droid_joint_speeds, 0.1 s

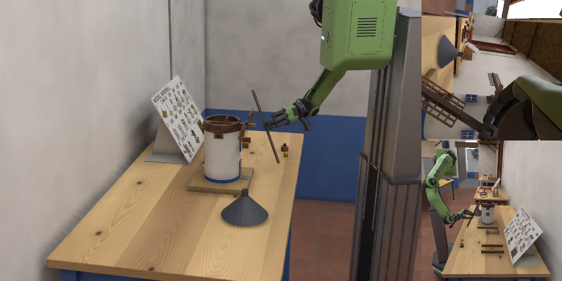R joints -46 45 66 77 -31, 206 -406 973, 94 1 -34, 12 92 37, 19, tips 15 30 124, 24 64 125, 6 64 125, -10 43 55. Torso joints 906. Base. Camera 655 1597 1643, -11 -94 -34, -99 12 0

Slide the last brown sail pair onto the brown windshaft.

[-0.13, -0.21, 0.45, -0.40, -0.91, 0.96, 0.000, 0.000, 0.000, 0.000, 0.000, 0.000, 0.000, 0.000, 0.000, 0.000, 0.000, 0.000, 0.000, 0.000, 0.000, 0.00]
